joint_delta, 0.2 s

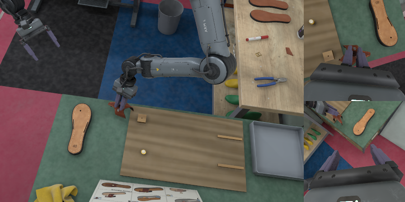R joints 61 37 -83 89 -54 8 -136, 472 -54 257, -7 62 -78, 100 4 -6, 94. L joints 16 54 -80 110 16 -65 -94, 342 273 100, 48 19 -85, 32 -95 -3, 17. Torso joints 661. Base. Camera 607 686 1119, -35 -30 -89, -76 64 8

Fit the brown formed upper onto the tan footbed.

L500501500502500498500484 B500500500
